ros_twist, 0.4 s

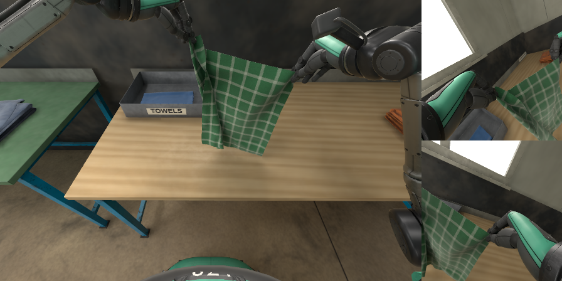R 491 -209 376, 43 21 -88, 89 -22 39, 0, tips 16 45 125, 23 52 126, 8 51 126, -13 47 121, -28 49 110. L 588 57 428, 22 -48 -85, -67 55 -49, 0, tips 15 -48 123, 22 -52 126, 6 -49 125, -13 -47 122, -27 -49 109. Base. Head 0 45. Camera 106 0 569, 67 0 -74, 0 -100 0

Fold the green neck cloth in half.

right_twist: {linear: {x: -0.010, y: -0.047, z: 0.042}, angular: {x: -0.19, y: 0.00, z: -0.04}}
right_gripper: {position: 0.000}
right_thumb: {thumb_x: 0.000, thumb_y: 0.000, thumb_z: 0.000}
right_index: {index_x: 0.000, index_y: 0.000, index_z: 0.000}
right_middle: {middle_x: 0.000, middle_y: 0.000, middle_z: 0.000}
right_ring: {ring_x: 0.000, ring_y: 0.000, ring_z: 0.000}
right_little: {little_x: 0.000, little_y: 0.000, little_z: 0.000}
left_twist: {linear: {x: -0.006, y: -0.033, z: -0.033}, angular: {x: 0.12, y: 0.04, z: 0.31}}
left_gripper: {position: 0.000}
left_thumb: {thumb_x: 0.000, thumb_y: 0.000, thumb_z: 0.000}
left_index: {index_x: 0.000, index_y: 0.000, index_z: 0.000}
left_middle: {middle_x: 0.000, middle_y: 0.000, middle_z: 0.000}
left_ring: {ring_x: 0.000, ring_y: 0.000, ring_z: 0.000}
left_little: {little_x: 0.000, little_y: 0.000, little_z: 0.000}
cmd_vel: {linear: {x: 0.000, y: 0.000}, angular: {z: 0.000}}
head: {pan: 0.00, tilt: 0.00}
